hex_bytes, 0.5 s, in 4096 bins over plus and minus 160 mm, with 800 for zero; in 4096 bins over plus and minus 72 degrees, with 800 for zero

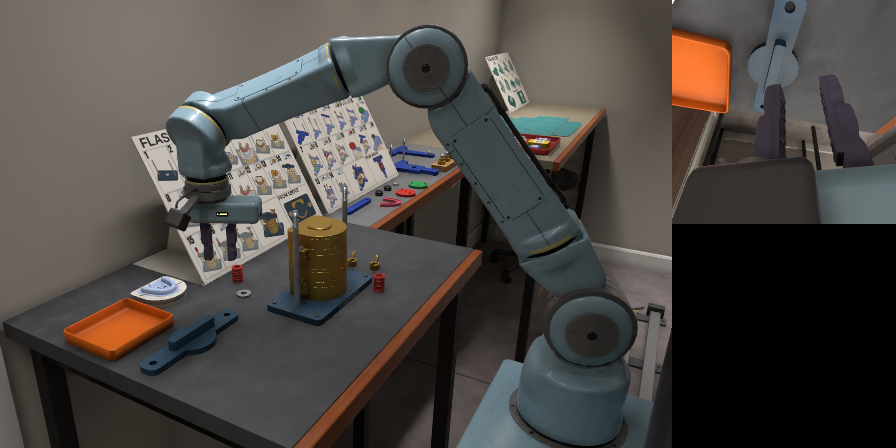R -190 352 814, 0 100 0, 100 0 -4, 25. Camera 483, 0 35 94, 100 0 0

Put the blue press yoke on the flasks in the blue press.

5C2687B9B7FE804AD1A86
